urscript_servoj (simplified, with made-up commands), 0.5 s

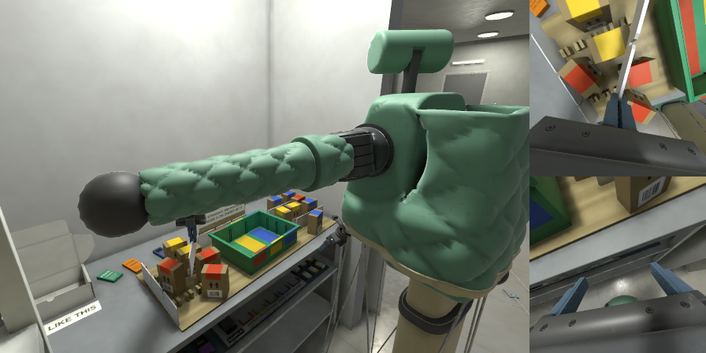R joints -31 11 -27 135 -21 -71 28, 382 -97 37, 57 0 -82, 0 -100 0, 110. L joints 77 85 -98 120 78 -73 11, 553 531 222, 0 0 -100, -44 -90 -1, 3. Torso joints 863. Base. Camera -340 812 769, 78 -55 -31, -58 -81 -1
right: servoj([-0.5466, 0.1943, -0.4637, 2.3547, -0.3681, -1.2360, 0.4948])
right: rq_move(0)
left: servoj([1.3464, 1.4919, -1.7112, 2.0976, 1.3537, -1.2664, 0.1858])
left: rq_move(248)
set_torso([0.863])
set_base([0.000, 0.000, 0.0000])

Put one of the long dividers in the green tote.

right: servoj([-0.5480, 0.1945, -0.4642, 2.3514, -0.3697, -1.2310, 0.4968])
left: servoj([1.3601, 1.3000, -1.7277, 2.1542, 1.3130, -1.3040, 0.0891])
left: rq_move(255)
set_torso([0.865])
set_base([0.000, 0.000, -0.0007])
